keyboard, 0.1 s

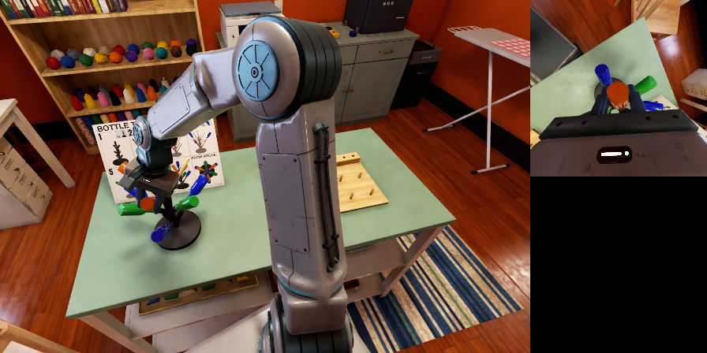R -299 526 415, -33 94 -12, -93 -30 21, 33. Base. Head -28 46. Camera 788, 0 71 70, 100 1 0

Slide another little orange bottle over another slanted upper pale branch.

> z19
